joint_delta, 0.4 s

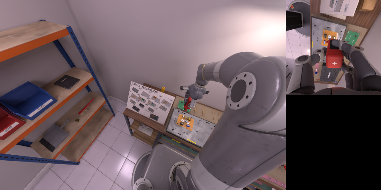R joints -37 13 -29 116 -13 61 -21, 514 68 1157, 3 -6 -100, 98 20 2, 35, tips 0 -29 175, 30 4 176, 0 30 178, -30 4 176. Torso joints 880. Base. Head 28 52. Camera 7 192 1743, 54 29 -79, 47 -88 0

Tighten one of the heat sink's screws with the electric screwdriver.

R535521501559545407481485t500526490i500497499m500478493r500489495 E499500
